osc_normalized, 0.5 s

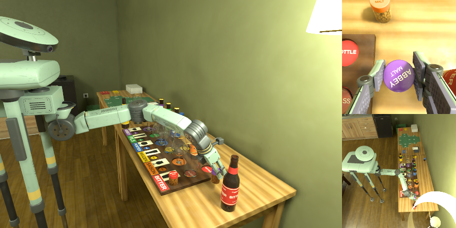R 870 -339 95, 52 8 -85, 15 -99 0, 40. Base. Camera 446 -971 602, 29 90 -33, 95 -30 2

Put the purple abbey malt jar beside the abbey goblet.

[-0.090, 0.113, 0.626, -0.007, 0.002, 0.000, 0.52, 0.000, 0.000, 0.000]
